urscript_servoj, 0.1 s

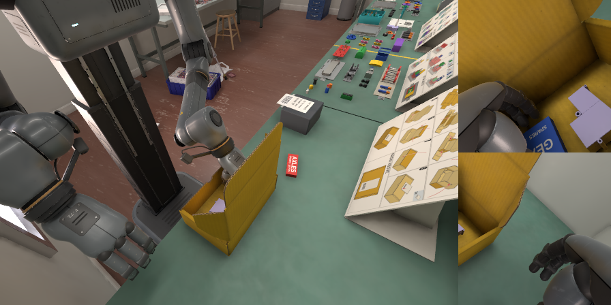R joints -24 13 -4 134 14 -73 -4, 409 -277 953, 0 0 -100, 99 17 0, 63, tips 17 7 124, 27 86 125, 6 86 125, -16 86 121. L joints 4 11 -54 90 -25 -63 66, 466 -3 820, 4 -1 -100, -100 -2 -4, 74, tips 17 2 124, 27 -89 125, 6 -89 125, -16 -89 121. Torso joints 788. Base. Camera 664 -266 1347, -45 51 -73, 80 60 -6
servoj([-0.4181, 0.2230, -0.0743, 2.3462, 0.2508, -1.2682, -0.0622]) # right
rq_move(88) # right
set_thumb([0.017, 0.007, 0.124]) # right
set_index([0.027, 0.086, 0.125]) # right
set_middle([0.006, 0.086, 0.125]) # right
set_ring([-0.016, 0.086, 0.121]) # right
servoj([0.0747, 0.1999, -0.9405, 1.5675, -0.4402, -1.0932, 1.1550]) # left
rq_move(58) # left
set_thumb([0.017, 0.002, 0.124]) # left
set_index([0.027, -0.089, 0.125]) # left
set_middle([0.006, -0.089, 0.125]) # left
set_ring([-0.016, -0.089, 0.121]) # left
set_torso([0.788])
set_base([0.000, 0.000, 0.0000])

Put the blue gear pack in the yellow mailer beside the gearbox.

servoj([-0.4156, 0.2234, -0.0739, 2.3446, 0.2514, -1.2695, -0.0617]) # right
set_middle([0.006, 0.087, 0.124]) # right
set_ring([-0.017, 0.086, 0.121]) # right
servoj([0.0713, 0.2014, -0.9445, 1.5592, -0.4512, -1.0855, 1.1647]) # left
rq_move(101) # left
set_thumb([0.017, -0.014, 0.124]) # left
set_index([0.027, -0.082, 0.125]) # left
set_middle([0.006, -0.085, 0.124]) # left
set_base([0.000, 0.000, 0.0001])
